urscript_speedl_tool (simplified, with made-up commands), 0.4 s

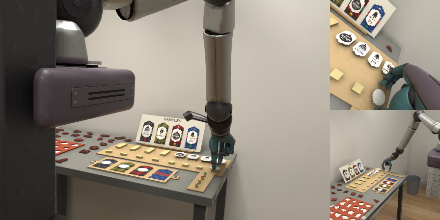R 193 319 992, 0 100 2, 36 -2 93, 42, tips 15 18 124, 24 75 125, 7 76 125, -10 40 66, -21 39 60. Base. Camera 348, 1 15 99, 100 -6 0

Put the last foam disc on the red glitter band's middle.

speedl(in_tool([0.000, -0.002, 0.020, 0.01, -0.03, 0.00]), a=5)
rq_move(143)
set_thumb([0.000, 0.000, 0.000])
set_index([0.000, 0.000, 0.000])
set_middle([0.000, 0.000, 0.000])
set_ring([0.000, 0.000, 0.000])
set_little([0.000, 0.000, 0.000])
set_base([0.000, 0.000, 0.000])
